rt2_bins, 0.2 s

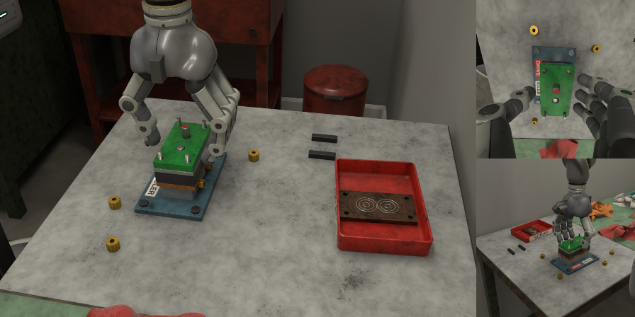R 502 22 92, 1 0 -100, 99 10 1, 71, tips 0 -48 176, 30 46 178, 0 46 178, -30 46 178. Base. Camera 780 -533 512, -26 75 -60, 95 31 -3

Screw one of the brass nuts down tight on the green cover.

0 128 128 147 128 130 128 133 128 128 128 128 128 128 128 128 128 128 128 128 128 128 128
